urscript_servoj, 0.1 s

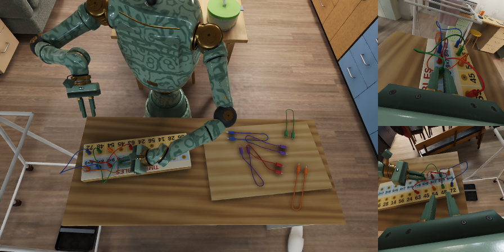R joints 65 47 -58 135 75 -97 -102, 468 -122 1076, 63 33 -70, 47 -88 1, 25. L joints 65 35 -76 81 -80 37 -62, 577 47 944, 30 -82 -50, -94 -34 0, 12. Torso joints 354. Base. Camera 763 375 1849, -45 -12 -89, -33 94 4
servoj([1.1412, 0.8211, -1.0148, 2.3591, 1.3125, -1.6955, -1.7730]) # right
rq_move(198) # right
servoj([1.1343, 0.6102, -1.3185, 1.4170, -1.3939, 0.6525, -1.0880]) # left
rq_move(226) # left
set_torso([0.354])
set_base([0.000, 0.000, 0.0000])

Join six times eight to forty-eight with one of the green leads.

servoj([1.1413, 0.8200, -1.0149, 2.3565, 1.3126, -1.6949, -1.7746]) # right
servoj([1.1234, 0.6030, -1.3171, 1.4001, -1.3907, 0.6529, -1.1063]) # left
rq_move(254) # left
set_base([0.000, 0.000, 0.0002])
